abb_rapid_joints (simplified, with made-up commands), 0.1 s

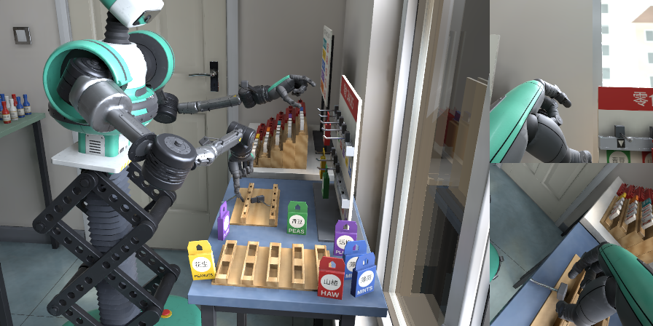R joints 64 31 -82 106 78 -56 -32, 358 64 54, 3 0 -100, -17 98 0, 22, tips 15 21 124, 15 73 125, 6 43 74, -10 40 66, -21 39 60. L joints -4 46 9 115 -72 2 155, 559 306 297, 79 -54 -30, -53 -34 -78, 48, tips 15 -4 124, 15 -89 125, 6 -44 74, -10 -40 66, -21 -39 59. Torso joints 255. Base. Camera 528 -1213 583, -11 94 -33, 99 11 0
T_ROB_R: MoveAbsJ [64.2,30.7,-82.2,106.4,77.9,-55.6,-31.9], v10, fine, tool0;
T_ROB_R: g_MoveTo 22.3;
T_ROB_R: Set_thumb [15.1,20.7,124.3];
T_ROB_R: Set_index [15.2,72.7,125.1];
T_ROB_R: Set_middle [6.4,43.4,74.1];
T_ROB_R: Set_ring [-9.5,40.0,66.1];
T_ROB_R: Set_little [-20.8,39.1,59.9];
T_ROB_L: MoveAbsJ [-3.9,45.8,9.5,115.5,-71.9,1.6,155.0], v10, fine, tool0;
T_ROB_L: g_MoveTo 47.8;
T_ROB_L: Set_thumb [14.6,-3.7,124.3];
T_ROB_L: Set_index [14.8,-89.4,125.1];
T_ROB_L: Set_middle [6.0,-43.7,74.1];
T_ROB_L: Set_ring [-9.6,-40.2,66.0];
T_ROB_L: Set_little [-21.3,-39.1,59.4];
Set_torso [255.4];
Set_base [0.0,0.0,0.0];

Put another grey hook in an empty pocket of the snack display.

T_ROB_R: MoveAbsJ [63.2,30.4,-82.8,105.4,77.2,-54.5,-32.9], v60, fine, tool0;
T_ROB_R: Set_thumb [15.3,20.6,124.3];
T_ROB_R: Set_middle [6.4,43.4,74.5];
T_ROB_R: Set_little [-21.4,39.3,59.4];
T_ROB_L: g_MoveTo 48.3;
T_ROB_L: Set_thumb [14.7,-4.4,124.3];
T_ROB_L: Set_index [14.8,-89.5,125.1];
T_ROB_L: Set_middle [6.0,-43.7,74.2];
T_ROB_L: Set_ring [-9.6,-40.2,66.2];
T_ROB_L: Set_little [-20.7,-39.2,58.7];
